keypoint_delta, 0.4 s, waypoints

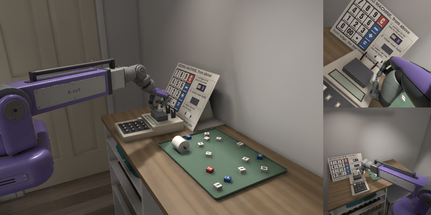R -27 439 1171, -1 100 4, 89 0 46, 0, tips 19 32 104, 19 62 105, 7 33 70, -8 29 64, -17 31 57. Base. Camera 558, -1 34 94, 100 4 0

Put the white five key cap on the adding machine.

R398541514495498512496499510t499502498i501495497m500500500r500500499l501500501
